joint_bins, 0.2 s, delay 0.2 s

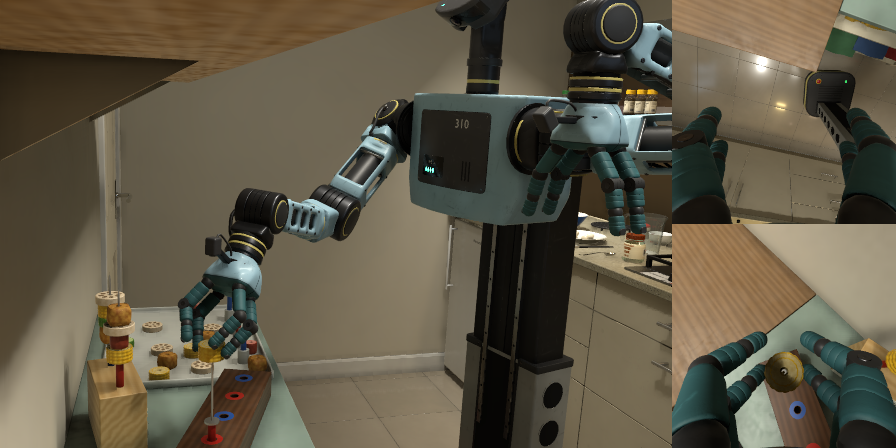R joints 45 -12 -38 61 15 -64 95, 628 107 206, 53 37 -77, 57 -82 0, 30, tips 19 -23 131, 19 23 131, -19 24 131, -19 -24 131. L joints 86 110 -57 126 -71 113 -70, 271 434 428, 0 0 -100, 0 -100 0, 112, tips 19 66 131, 19 -66 131, -19 -66 131, -19 66 131. Torso joints 873. Base. Camera 937 972 548, -50 -85 -18, -86 50 4

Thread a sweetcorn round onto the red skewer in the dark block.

126 126 128 112 127 145 125 68 128 128 128 128 128 128 128 128 128 128 129 128 128 128 128 128 128 128 128 255 128 128 128 128 128 128 128 128 128 128 128 128 128 128 128 128
